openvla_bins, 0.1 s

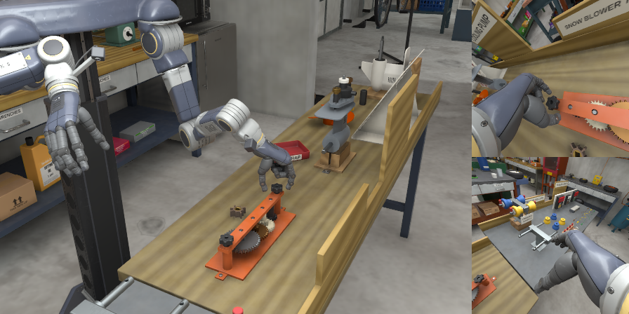R -287 -4 950, 47 84 27, -13 37 -92, 96, tips 15 -12 123, 21 106 124, 4 106 125, -13 107 122, -28 104 102. L 111 79 1283, 2 90 44, -99 8 -11, 32, tips 14 -15 125, 15 -79 126, 6 -44 74, -10 -40 66, -22 -40 59. Base. Camera 735, -2 -90 -44

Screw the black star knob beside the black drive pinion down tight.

128 128 128 128 128 128 255 128 128 128 128 128 128 128 128 128 128 128 128 128 128 128 128 128 128 129 150 139 69 129 124 128 128 132 128 128 128 128 128 128 128 128 128 128 128 128 128
